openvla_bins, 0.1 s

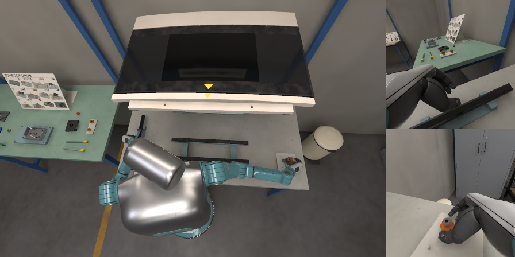R 655 206 1291, 7 -33 94, 100 -2 -8, 29, tips 14 16 124, 15 77 126, 6 43 74. L -424 57 1353, 10 -11 99, 99 4 -10, 23, tips 15 -28 124, 22 -66 125, 4 -65 126. Base. Camera 1336, -8 -43 -90

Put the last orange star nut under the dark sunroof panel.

128 129 130 128 128 128 76 128 128 128 128 128 128 128 128 128 128 128 128 128 128 128 61 128 128 128 128 128 128 128 128 128 128 128 128
